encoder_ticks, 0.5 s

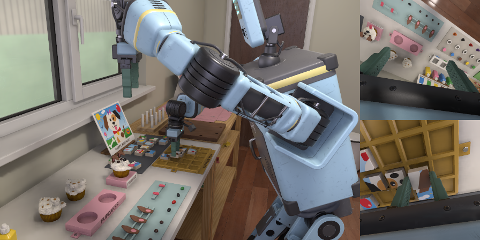R joints 67 60 -60 122 68 -93 73, 392 -286 42, 0 0 -100, 29 96 0, 36. L joints 138 31 -82 78 109 -116 52, 504 203 437, 0 0 -100, 0 100 0, 110. Torso joints 452. Base. Camera 365 1017 605, 1 -95 -30, -100 -1 2
2816,2725,1368,3435,2822,984,2879,36,3615,2406,1117,2930,3290,733,2641,110,452,0,0,2048

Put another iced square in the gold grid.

2791,2720,1355,3421,2789,1015,2871,51,3615,2406,1117,2930,3290,733,2641,110,452,0,0,2048
